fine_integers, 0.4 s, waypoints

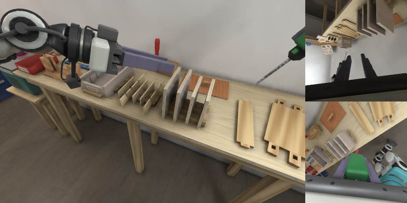R 453 -324 380, 15 36 -92, -93 -27 -26, 42. L 473 -30 320, 24 -90 -35, 94 31 -16, 34. Base. Head 0 43. Camera 153 0 497, 73 0 -68, 0 -100 0
45276,-32370,37963,-22283,16035,1278,4183,47334,-2966,32031,11136,17346,-9588,3359,0,0,0,6,7512

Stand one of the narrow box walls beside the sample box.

45234,-32380,38068,-22282,16032,1274,3154,47639,-6573,31084,5211,18987,-12681,3359,24,14,2,32,7508
